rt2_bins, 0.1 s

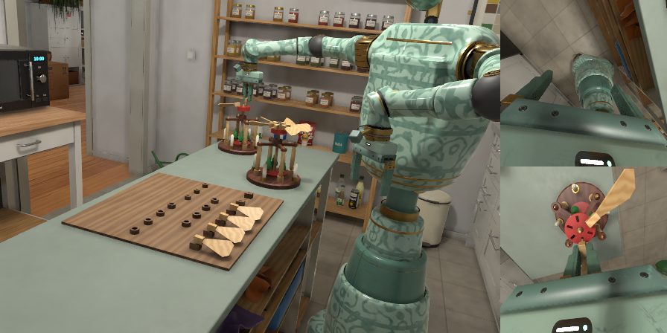R 283 -724 228, 0 0 -100, 65 -76 0, 11. L 298 163 160, -1 0 -100, 0 -100 0, 110. Base. Camera 1017 977 504, -40 -87 -30, -92 39 10

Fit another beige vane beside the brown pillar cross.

0 129 128 128 128 128 128 234 128 128 128 128 128 128 0 128 128 128
